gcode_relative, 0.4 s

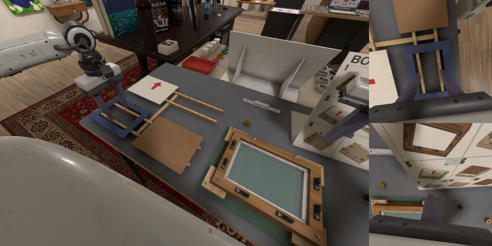R 520 -250 93, 0 0 -100, -21 -98 0, 0. L 371 443 39, 0 -1 -100, -99 10 0, 66. Base. Camera 139 34 422, 58 28 -77, 44 -90 0

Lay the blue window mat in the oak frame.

T2 G91 G1 X0.0 Y0.2 Z-13.0 A0.0 B0.0 C0.0 S82.9
